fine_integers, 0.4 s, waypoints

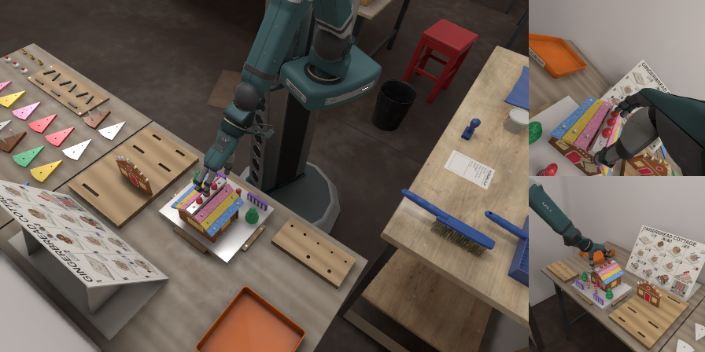R 244 -494 172, 0 -15 -99, 39 -91 14, 79, tips 15 0 125, 21 93 126, 4 94 125. Base. Camera 766 -730 941, -49 37 -79, 53 85 7
24449,-49414,17182,29330,5945,-486,7866,1508,-26,12468,2111,9317,12568,414,9364,12532,0,0,0

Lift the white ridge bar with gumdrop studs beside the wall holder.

24246,-49418,14868,29297,5986,-532,7882,1525,13,12434,2109,9404,12557,414,9403,12533,-55,0,2
